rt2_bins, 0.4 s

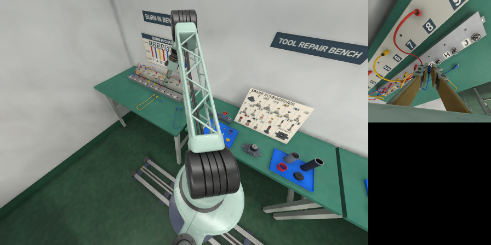R 808 -669 929, 29 25 -92, -67 74 0, 12. Base. Camera 23 147 1648, 36 -52 -78, -82 -57 0

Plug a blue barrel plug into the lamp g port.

0 126 118 101 137 118 116 255 128 128 128
